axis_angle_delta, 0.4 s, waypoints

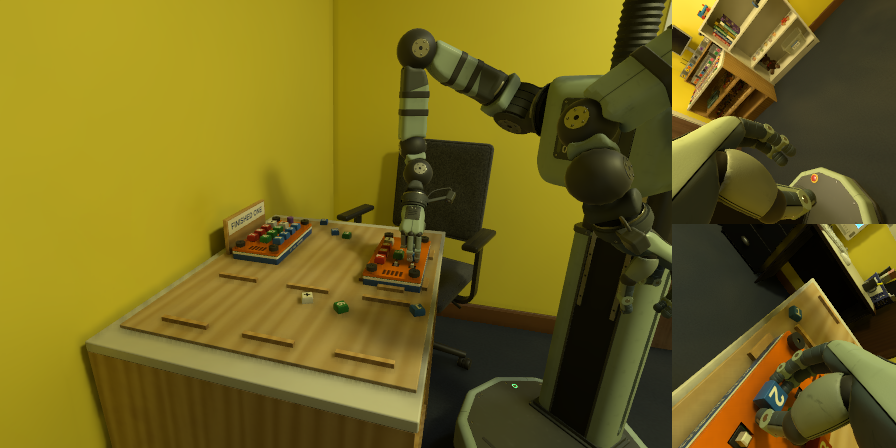R 374 -219 54, -3 -3 -100, 72 69 -4, 23, tips 12 20 104, 20 56 105, 5 56 105, -8 36 47. L 358 238 151, 1 0 -100, 86 -50 1, 35, tips 12 -15 104, 20 -63 105, 6 -63 105, -9 -34 56. Base. Camera 948 436 433, -45 -83 -33, -88 48 0

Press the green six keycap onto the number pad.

right position: 0.2 0.0 2.5; rotation: -0.04 -0.21 -0.98 0.2; gripper: 3.3; thumb: 0.0 -0.5 0.0; index: 0.0 0.5 0.0; middle: 0.0 0.7 0.0; ring: 0.0 -0.2 0.7
left position: 0.0 0.0 0.0; gripper: 3.5; thumb: 0.0 0.0 0.0; index: 0.0 0.0 0.0; middle: 0.0 0.0 0.0; ring: 0.0 0.0 0.0
base: 0.0 0.0 0.0
